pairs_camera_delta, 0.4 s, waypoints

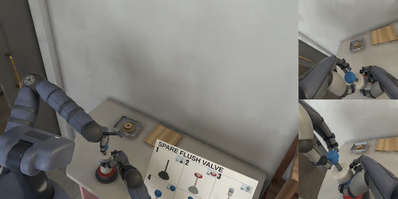R -195 278 1185, -82 20 53, 34 -58 74, 32, tips 21 14 124, 15 78 125, 6 45 63, -10 43 56, -22 41 51. L -198 204 1127, -4 78 62, 1 62 -78, 40, tips 15 -20 124, 24 -75 125, 6 -75 125, -10 -40 66, -21 -39 59. Base. Camera 1078, 4 -78 -63

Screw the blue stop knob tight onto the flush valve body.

R: position x=+0 y=+3 z=+2 rotation rx=-0.5 ry=+0.1 rz=-0.1 grip=-15 thumb thumb_x=-1 thumb_y=+33 thumb_z=-8 index index_x=+3 index_y=-31 index_z=-9 middle middle_x=+0 middle_y=+0 middle_z=+0 ring ring_x=+0 ring_y=+0 ring_z=+0 little little_x=+0 little_y=+0 little_z=+0 | L: position x=+1 y=-1 z=+0 rotation rx=+2.1 ry=-36.0 rz=-28.4 grip=-6 thumb thumb_x=+0 thumb_y=-4 thumb_z=+0 index index_x=+0 index_y=+4 index_z=+0 middle middle_x=+0 middle_y=+4 middle_z=+0 ring ring_x=-1 ring_y=+0 ring_z=+0 little little_x=+0 little_y=+0 little_z=+0 | base forward=+0 left=+0 turn_left=+0.0
